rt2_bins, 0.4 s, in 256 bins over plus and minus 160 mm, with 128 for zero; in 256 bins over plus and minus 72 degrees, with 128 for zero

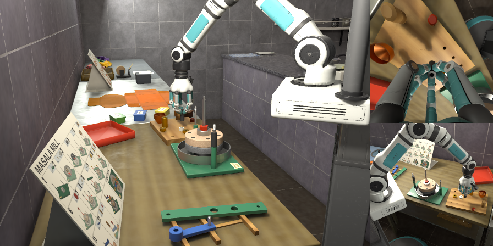R 607 -112 957, 0 0 -100, -53 85 0, 14, tips 0 -15 146, 16 -5 146, 9 13 145, -9 11 146, -13 -4 146. Base. Camera 12 1288 1375, 37 -88 -30, -93 -38 -1

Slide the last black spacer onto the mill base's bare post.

0 97 168 181 128 128 134 255 128 128 128 128 128 128 128 128 128 128 128 128 128 128 128 128 128 128
